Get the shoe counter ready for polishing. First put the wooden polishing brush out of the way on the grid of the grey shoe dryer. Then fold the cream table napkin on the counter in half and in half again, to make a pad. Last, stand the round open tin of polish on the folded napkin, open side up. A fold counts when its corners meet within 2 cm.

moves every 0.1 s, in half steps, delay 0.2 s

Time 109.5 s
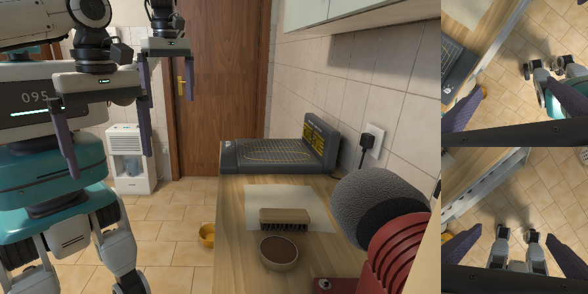C522 R448557356500600500428500431128e392508310 L464541425500600500428500431128e455487498

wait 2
L505500497498498501500
L514498496494494500500
L525498495489490501500
L531498493487486502500
L540500491484484504500
L549502490482482505500
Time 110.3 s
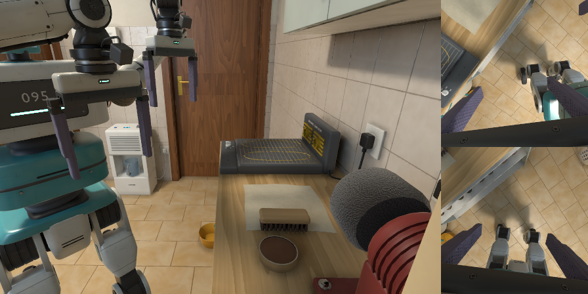C522 R448557356500600500428500431128e392508310 L469540424499600493433494426128e457491500

L555506490479478506500e529556515
L562512488479476508500e534564512
L568518483481474509500e538566505
L573526480482474511500e540566498
L575534475484474512500e545568491
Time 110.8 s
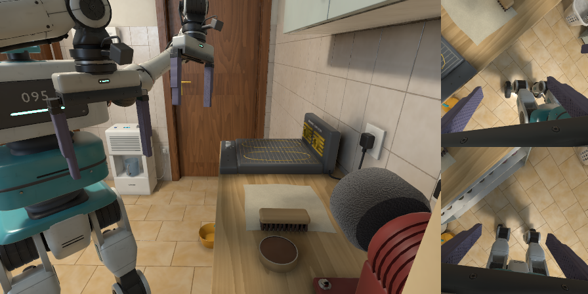C522 R448557356500600500428500431128e392508309 L485543420495596473451474417128e465507504

L574544468486474512500e547568483
L571552459490476512500e553566470
L569558452495480511500e558562459
L565564445499482510500
L559566436504482507500
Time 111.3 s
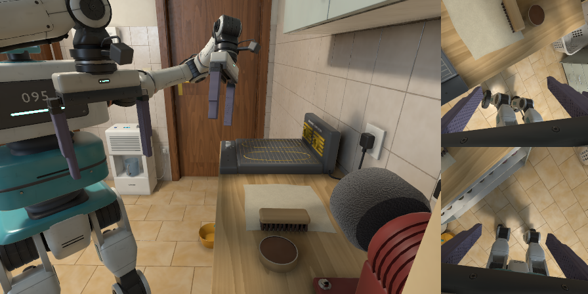C522 R448557356500600500428500431128e392508309 L504555411490591461474460412128e479526497

Re500500500 L552566432510484503500e555536431
Re500500500 L547562429513486500500e549520427
L544556430514488494500e546506426
L543552434517490491500e540502422
L541542439519492487500e533494424
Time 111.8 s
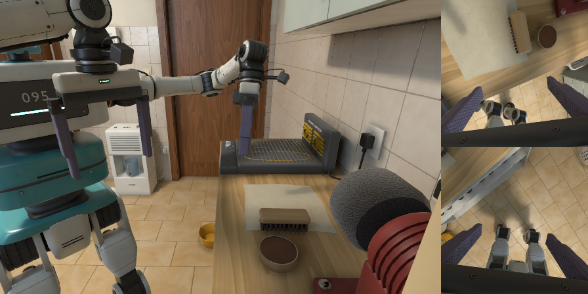C522 R448557356500600500428500431128e392508310 L518573393492594468488467406128e493534478

L540534443518492482500e528486427
Re498500499 L542524450517494478500e520478433
L542514458518494476500e515476438
L542504467516494476500e511476445
L540500472513494477500e506472454
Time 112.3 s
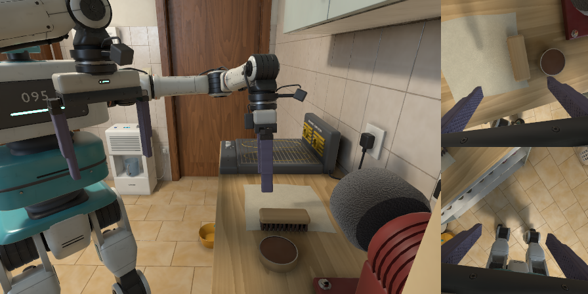C522 R448557356500600500428500431128e392507310 L530581378509599485491486401128e500530458

L536494478511496478500e503472461
L531490482510496480500e502480467
L525490487507496483500e500482473
L519494491505498489500e499488483
L512494495502500494500e500490487
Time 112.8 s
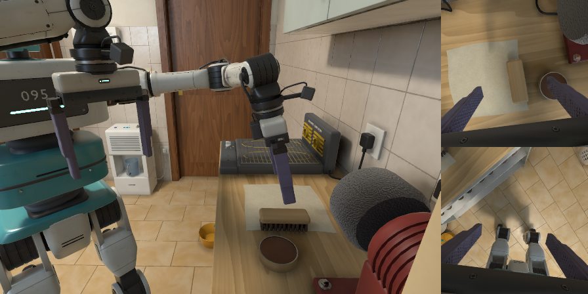C522 R448557356500600500428500431128e392507309 L539580372528596497494499400128e502523447

L503496497501500498500e499494496
hold
hold
hold
L500522500500500500472
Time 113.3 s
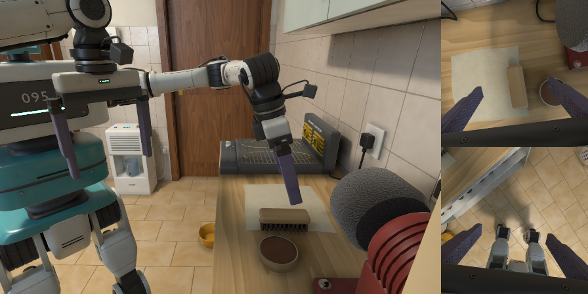C522 R448557356500600500428500431128e392507310 L541579372530595498494500400128e501522445

L501544498500498500500
L502560499
L503562497499498498500
L501552498
L501536498
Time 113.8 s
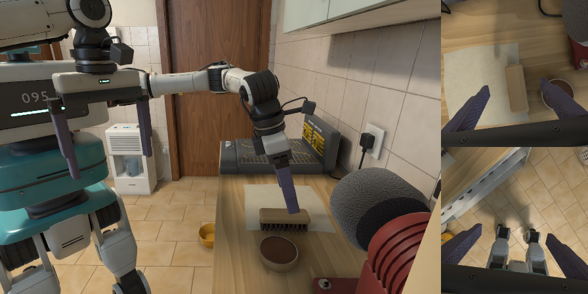C522 R448557356500600500428500431128e392507310 L541590371531595499496500400100e502526445

L501518498
hold
hold
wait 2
L502520501502498501475
L504540499
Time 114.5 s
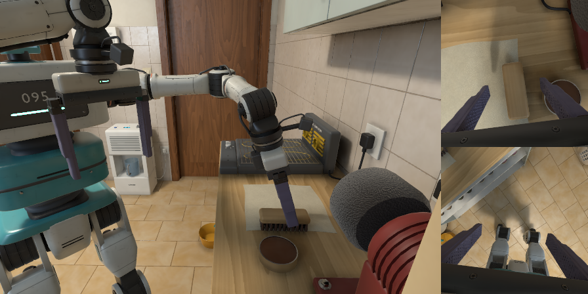C522 R448557356500600500428500431128e392507310 L541595371531595498496500400100e502528445

L504546499
L504538499499500502500
L500524500
L500508500
hold
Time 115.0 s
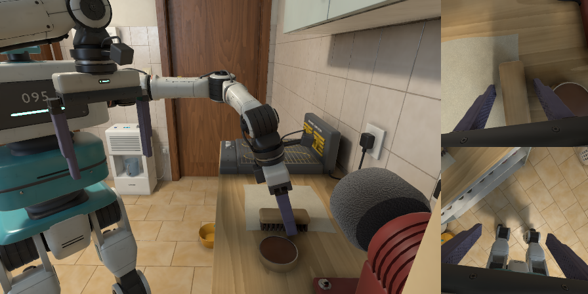C522 R448557356500600500428500431128e392507310 L542605371530595499497500400075e502532443

hold
L500500500500500500460
L500500500500500500460
L498500499500500500460
hold
L500500500
L500500500500500500460
L500500500500500500490
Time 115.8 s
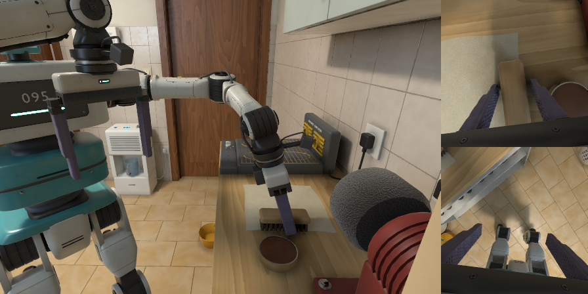C522 R448557356500600500428500431128e392507310 L542605371530595499497500400045e502532443

L500500500500500500490
L500496500500500500490
L500472500
L502446501
L501424511500496500500
L500418527500492500500
L503438559500484500500
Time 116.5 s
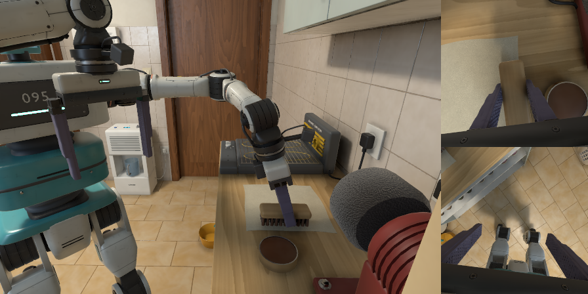C522 R448557356500600500428500431128e392507310 L542597371530595499497500400044e502528445

L504468589500476500500
L506488604500470500500
L507496609502468501500
L505498608502470501500
L505500608502470501500
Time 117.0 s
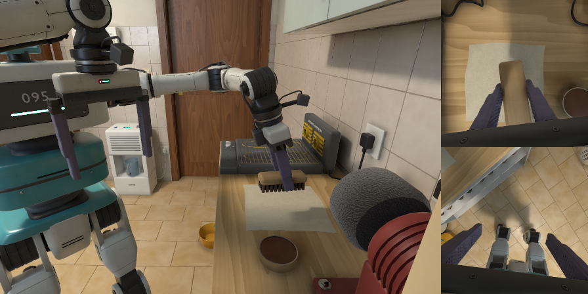C522 R448557356500600500428500431128e392507310 L543586392530595505517499401044e499526462

L505500608502470501500
L505498608500470500500
L505498608500470500500
L505498608500470500500
L505498608502470501500
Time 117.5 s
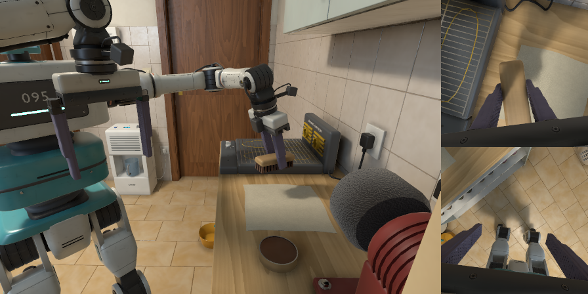C522 R448557356500600500428500431128e392507310 L544585422528595513544500410044e491529481

L503500607502470501500
L503500607502468501500
L503498607500468500500
L503500606500470500500
L504508597502474501500
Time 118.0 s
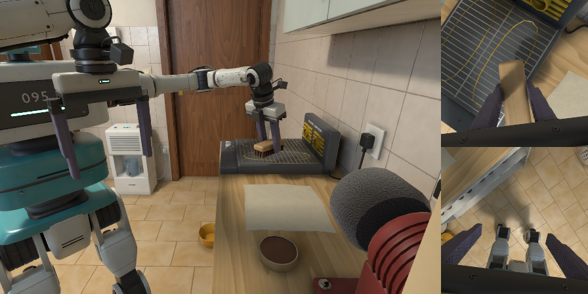C522 R448557356500600500428500431128e392507310 L545585451522595521568500427044e481532495

L504528564502482499500
Re500498500 L502548528501492498500e486510512
L500544508
L500528500
L498514499
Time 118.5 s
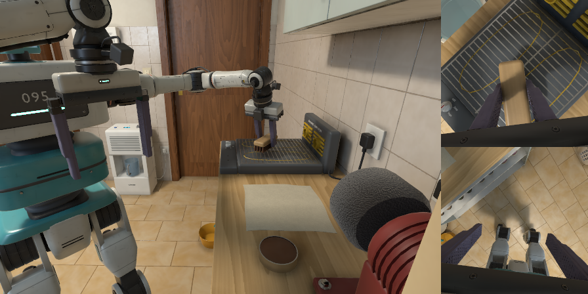C522 R448557356500600500428500431128e392507310 L546592469519595525580500439044e476534501

hold
hold
L500500500500500500531
hold
hold
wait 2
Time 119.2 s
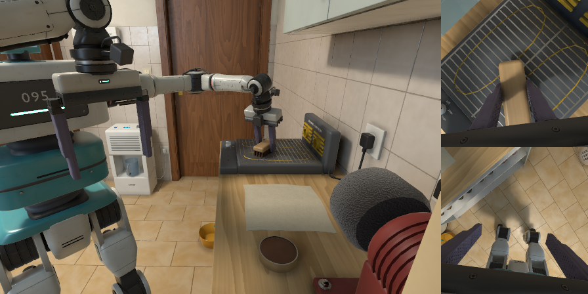C522 R448557356500600500428500431128e392507310 L546595469519595524579500439044e475534501

hold
L501496498
L501474498
L501452496
L501442477
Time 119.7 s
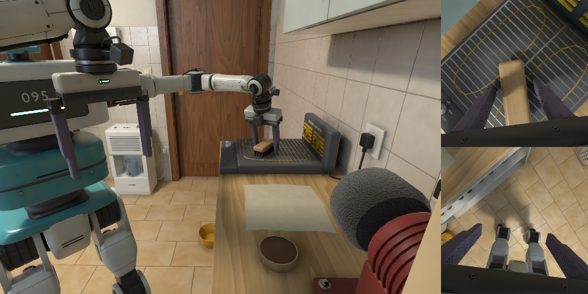C522 R448557356500600500428500431128e392507310 L546594469519595525579500439075e476533501

L501446454
L502466425500498500500
L501486406498494501500
L502500398495486503500
L502506398491478503500
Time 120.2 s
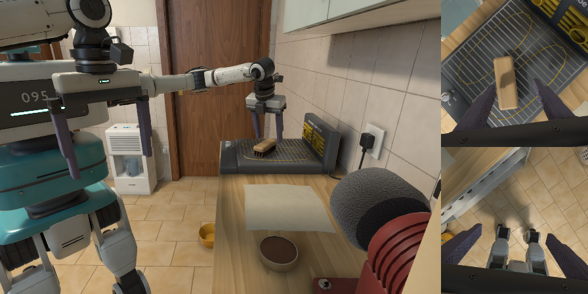C522 R448557356500600500428500431128e392507310 L546582456519595524580499440075e484531492

L500510398486472504500
L499512399484470505500
L499512401484470505500e529486440
L501512402484470505500
L501510400484468505500
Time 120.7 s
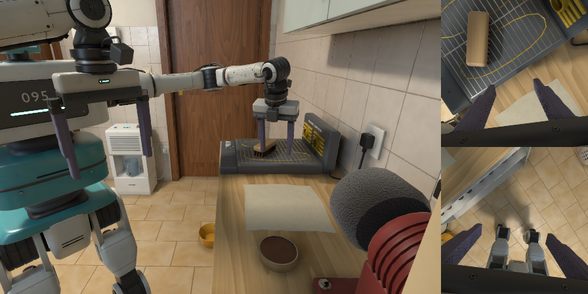C522 R448557356500600500428500431128e392507310 L546584429509598517592498461075e495527474

L501512400484468504500
L501512406484470504500
L501510415486474504500
L501508434489480503500
L501504454491486501500
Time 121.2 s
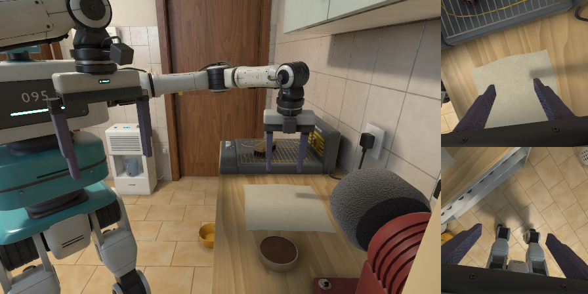C522 R448557356500600500428500431128e392507310 L546587402501600505599499490075e501527457

L501502477
L500500494
hold
hold
L499522504500504500525
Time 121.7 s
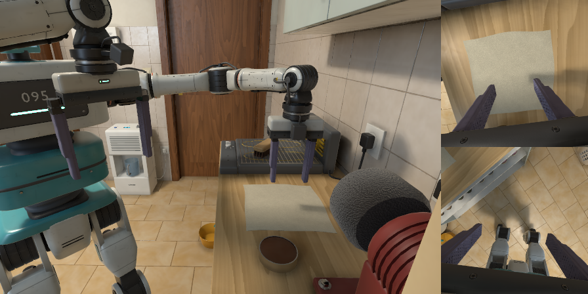C522 R448557356500600500428500431128e392507310 L547588394500600500600500498075e501527453

L498546508500508500500
L497566510501510498500
L497572510501510498500
L496562505500508500500
L498548501
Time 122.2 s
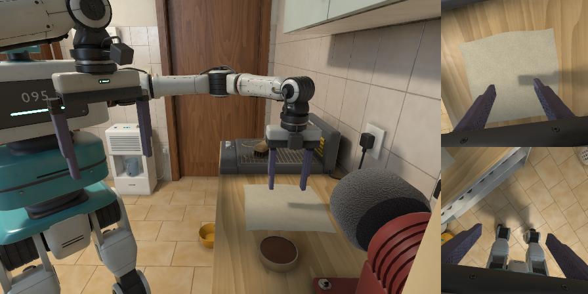C522 R448557356500600500428500431128e392507310 L546598395500600501600500492087e501531455

L500530500
L500516500
L500508500
hold
hold
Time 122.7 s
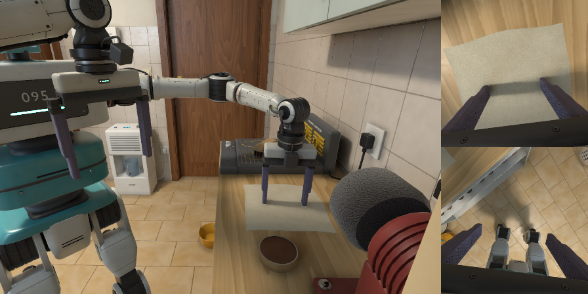C522 R448557356500600500428500431128e392507310 L546607396500600500599500490100e501534455

L479506502500498500500
L453506502500496500500
L436506504500494500500
L428506503500492500500
L425506504500492500500
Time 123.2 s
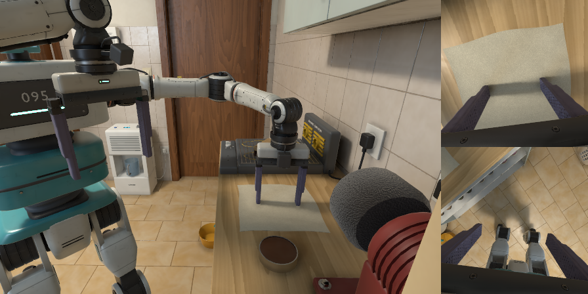C522 R448557356500600500428500431128e392507310 L538607396500600500600500492100e500534461

L429506506500494500500
L444508504502496501500
L464506502502496501500e497494510
L480496502
L493484502
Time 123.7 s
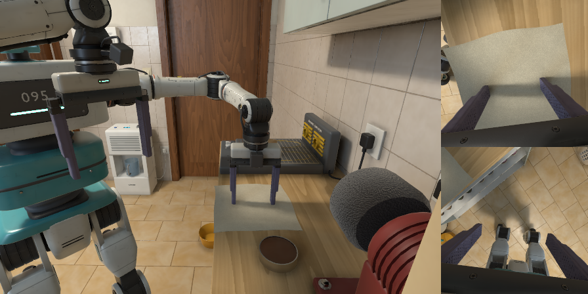C522 R448557356500600500428500431128e392507309 L522607396500600500600500497100e498533467

L498468499
L500462500
L500474500
hold
hold
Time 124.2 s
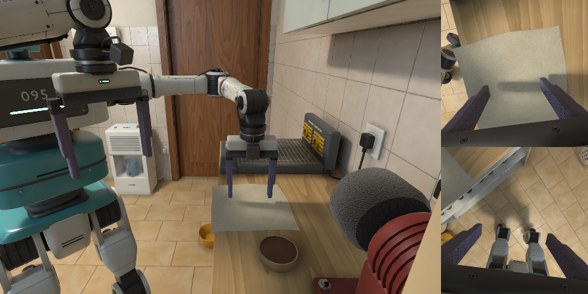C522 R448557356500600500428500431128e392507309 L521600396500600500600500498100e498531468

hold
L483500501499500491470
L464500502499500483500
L447498503499500475500
L437498502499502470500
L430498502499502468500
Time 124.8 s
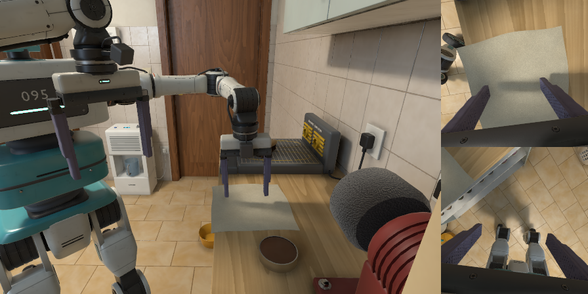C522 R448557356500600500428500431128e392507309 L516600397509600500600491498080e496531471

L432500502500500466500
L443506501499500470500
L460516500499500475500
L489530501500500481500e509506476
L513540500499500489500e502508486
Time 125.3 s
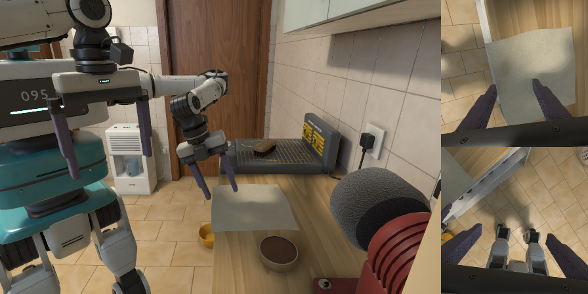C522 R448557356500600500428500431128e392507309 L499601397539592498592461497070e498533468

L523532499500500494500
L525516501501500496500
L519496500
L513482500
L507476498
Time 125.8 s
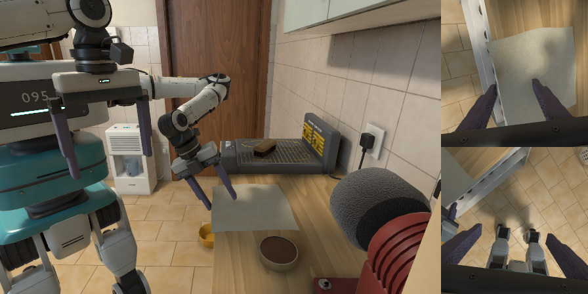C522 R448557356500600500428500431128e392507310 L503608397547588499588453497070e498534467

L502476499
L500486500
hold
hold
L500500500
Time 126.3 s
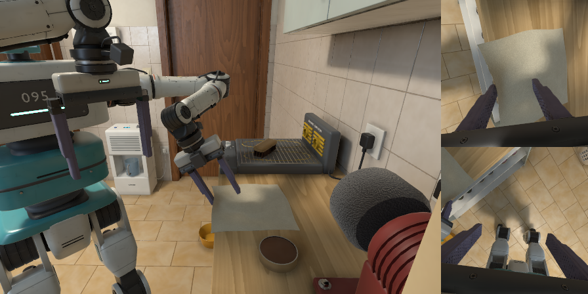C522 R448557356500600500428500431128e392507310 L504603397547588499588453497070e498533468

L500500500500500500460
L500500500500500500460
L500500500500500500460
hold
L500500500500500500460
L500500500500500500460
L500500500500500500475
hold
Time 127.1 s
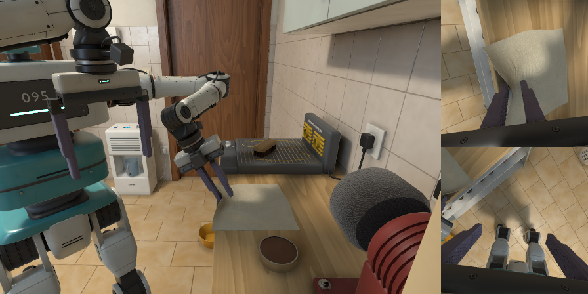C522 R448557356500600500428500431128e392507310 L504603397547588499588453497005e498533468

hold
hold
L508494500499500504500
L523484501501500511500
L538476499502500515500
L549476496499500516500
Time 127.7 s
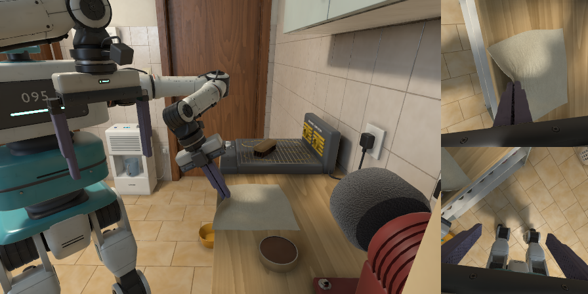C522 R448557356500600500428500431128e392507310 L506601397544590499590456497002e497532470

L557480499499500516500
L563484498501500517500
L564490496500500519500
L564496496500500521500
L563504498500500521500
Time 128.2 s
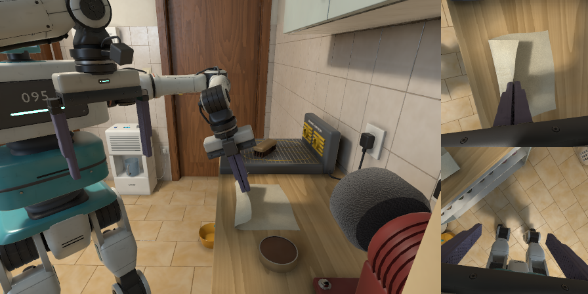C522 R448557356500600500428500431128e392507310 L522596396527596499596473497002e496530472

L561512498500500521500
L559520497501500523500
L555528498501500523500
L548530500500500521500
L542526500501500517500
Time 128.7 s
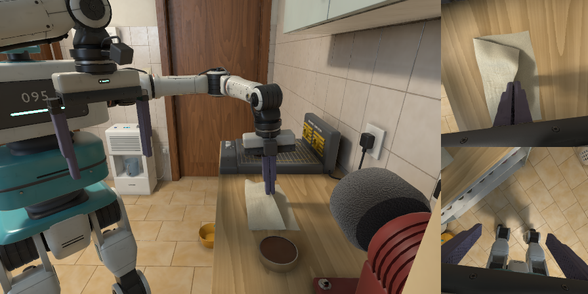C522 R448557356500600500428500431128e392507310 L538600396505600500600495497002e500531462

L529520501500500513500
L515510500
hold
hold
hold
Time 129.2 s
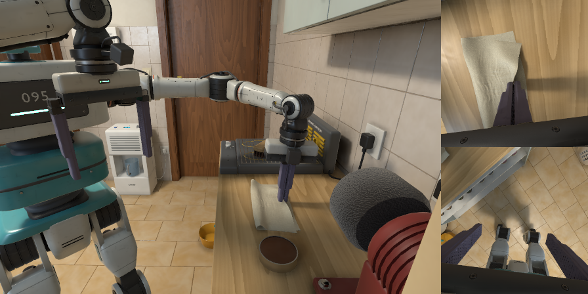C522 R448557356500600500428500431128e392507310 L544604395495600500600505497002e501533455

L500500500500500500534
hold
hold
hold
hold
hold
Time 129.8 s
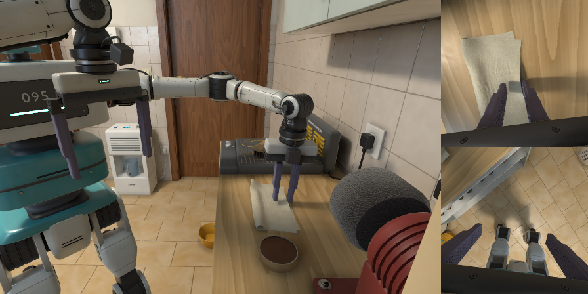C522 R448557356500600500428500431128e392507310 L544604396495600500600505497036e501533455

L502500501
L519500500
L536498498
L536478498500502500500
L523456499500508500500
L502452501501526498500
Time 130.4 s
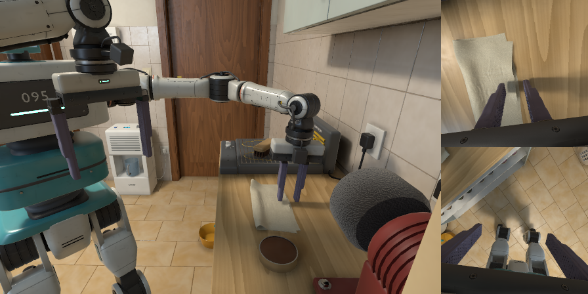C522 R448557356500600500428500431128e392507310 L550603395495600500600505496036e502533450

L483462501499548498500
L474476503499560498500e497482524
L472486502499564498500e497486524
L470490501499566498500
L471490499500566500500
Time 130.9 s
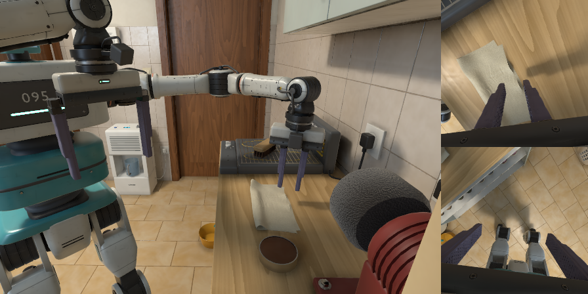C522 R448557356500600500428500431128e392507310 L546594396497600501589503454036e501528454

L473488500500564500500
L472490502498564499500
L470490501498564499500
L471490499498564499500
L473490500498562499500
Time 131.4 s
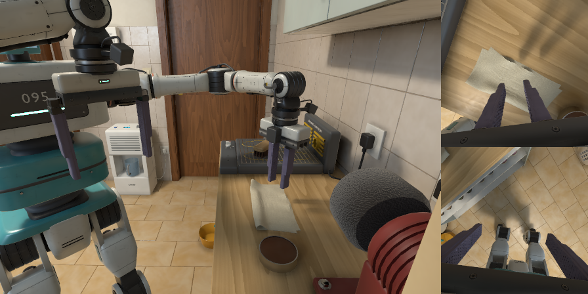C522 R448557356500600500428500431128e392507310 L538591396499600501546501411036e500528459

L475492501500558500500
L481494500500546500500
L485496500500530500500
L491498501500516500500
hold
